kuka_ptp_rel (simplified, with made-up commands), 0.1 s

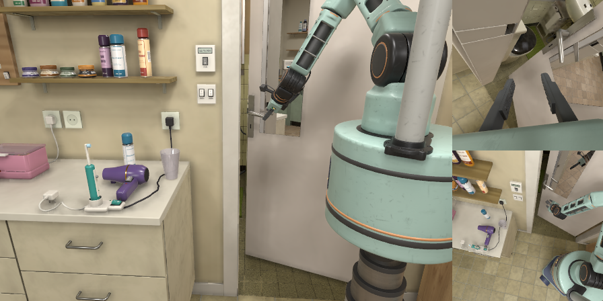R joints 57 49 36 126 23 -41 91, 555 -263 203, 65 -35 -67, 15 -81 56, 44. Torso joints 207. Camera -81 841 456, 58 -75 -31, -79 -61 0

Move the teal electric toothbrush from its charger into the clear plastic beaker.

PTP_REL {A1 -0.30, A2 0.24, A3 1.36, A4 1.46, A5 -0.75, A6 -0.06, A7 0.72}
